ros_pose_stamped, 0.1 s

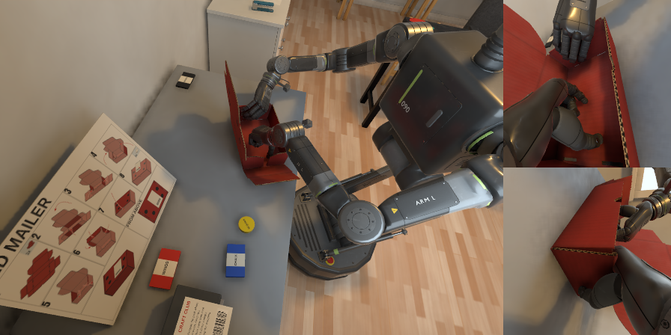R 460 -313 790, 72 2 -69, -1 100 2, 7, tips 14 36 124, 21 58 124, 4 58 125, -12 58 122, -28 57 109. L 429 -152 778, 0 -1 -100, -40 92 -1, 41, tips 15 -8 125, 15 -85 126, 7 -44 74, -10 -40 66, -21 -39 60. Base. Camera 651 392 1503, -19 -53 -83, -98 19 10
right_pose: {position: {x: 0.4605, y: -0.3133, z: 0.7896}, orientation: {x: 0.001, y: 0.920, z: 0.012, w: 0.391}}
right_gripper: {position: 0.0073}
right_thumb: {thumb_x: 0.0144, thumb_y: 0.0356, thumb_z: 0.1235}
right_index: {index_x: 0.0210, index_y: 0.0577, index_z: 0.1243}
right_middle: {middle_x: 0.0037, middle_y: 0.0580, middle_z: 0.1247}
right_ring: {ring_x: -0.0124, ring_y: 0.0581, ring_z: 0.1217}
right_little: {little_x: -0.0279, little_y: 0.0573, little_z: 0.1094}
left_pose: {position: {x: 0.4292, y: -0.1520, z: 0.7775}, orientation: {x: -0.202, y: 0.979, z: -0.003, w: 0.000}}
left_gripper: {position: 0.0407}
left_thumb: {thumb_x: 0.0153, thumb_y: -0.0083, thumb_z: 0.1248}
left_index: {index_x: 0.0148, index_y: -0.0845, index_z: 0.1260}
left_middle: {middle_x: 0.0065, middle_y: -0.0435, middle_z: 0.0741}
left_ring: {ring_x: -0.0095, ring_y: -0.0404, ring_z: 0.0658}
left_little: {little_x: -0.0214, little_y: -0.0392, little_z: 0.0599}
base: {forward: 0.0000, left: 0.0000, turn_left: 0.000}

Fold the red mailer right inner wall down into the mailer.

right_pose: {position: {x: 0.4602, y: -0.3147, z: 0.7778}, orientation: {x: -0.009, y: 0.913, z: 0.024, w: 0.406}}
right_gripper: {position: 0.0000}
right_thumb: {thumb_x: 0.0164, thumb_y: 0.0466, thumb_z: 0.1205}
right_index: {index_x: 0.0207, index_y: 0.0539, index_z: 0.1233}
right_middle: {middle_x: 0.0041, middle_y: 0.0541, middle_z: 0.1230}
right_ring: {ring_x: -0.0123, ring_y: 0.0568, ring_z: 0.1213}
right_little: {little_x: -0.0275, little_y: 0.0570, little_z: 0.1091}
left_pose: {position: {x: 0.4297, y: -0.1500, z: 0.7693}, orientation: {x: -0.203, y: 0.979, z: 0.002, w: 0.000}}
left_gripper: {position: 0.0205}
left_thumb: {thumb_x: 0.0163, thumb_y: -0.0243, thumb_z: 0.1238}
left_index: {index_x: 0.0168, index_y: -0.0675, index_z: 0.1240}
left_middle: {middle_x: 0.0065, middle_y: -0.0435, middle_z: 0.0711}
left_ring: {ring_x: -0.0095, ring_y: -0.0404, ring_z: 0.0628}
left_little: {little_x: -0.0204, little_y: -0.0392, little_z: 0.0569}
base: {forward: 0.0001, left: 0.0000, turn_left: 0.000}
